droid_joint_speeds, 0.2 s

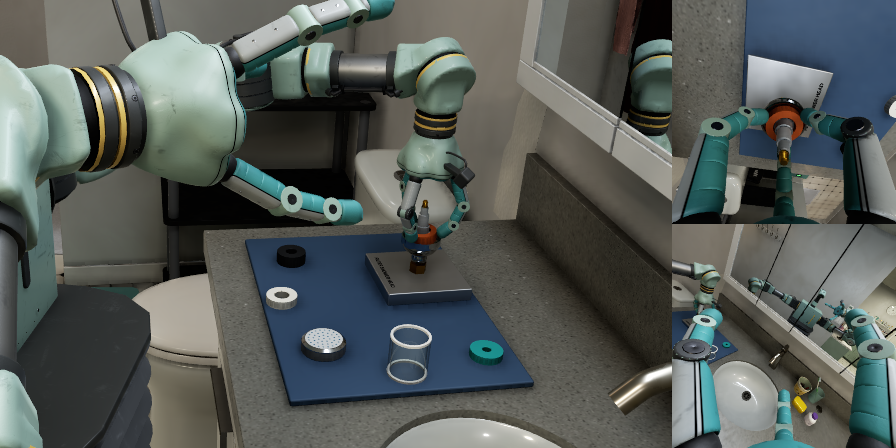R joints 98 51 -34 140 -129 83 -58, 395 -103 487, 71 70 -7, 70 -71 -1, 142, tips 0 -82 147, 71 41 147, -71 41 147. L joints 98 63 -92 71 -128 119 -153, 512 519 104, 0 0 -100, -51 -86 0, 43, tips 0 30 146, 25 -14 146, -26 -15 146. Torso joints 312. Base. Camera 441 -700 675, -4 90 -43, 99 8 6

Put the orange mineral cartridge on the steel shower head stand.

[0.00, 0.00, 0.00, 0.00, 0.00, 0.00, 0.00, 0.00, 0.000, 0.000, 0.000, 0.000, 0.000, 0.000, 0.000, 0.000, 0.000, 0.09, -0.02, -0.04, -0.04, -0.03, 0.09, -0.07, 0.65, 0.000, 0.021, 0.000, 0.026, -0.014, 0.001, -0.020, -0.016, 0.001, 0.000, 0.000, 0.000, 0.00]
